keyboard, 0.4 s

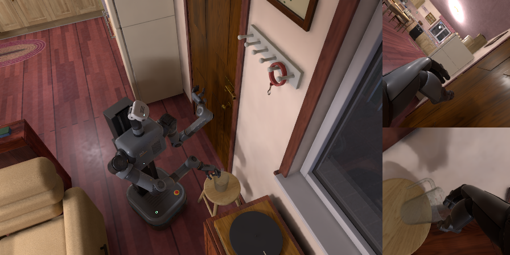R 67 1811 1035, 33 84 -44, 94 -26 21, 44, tips 17 16 124, 26 77 125, 6 77 125, -13 40 67. L -10 1378 1537, 43 -3 90, 90 8 -43, 30, tips 17 -23 123, 26 -69 124, 6 -70 125, -15 -70 121. Camera 2423, -4 76 64, 100 6 0

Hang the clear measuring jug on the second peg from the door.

R> a3 f35 s10 q6 x1
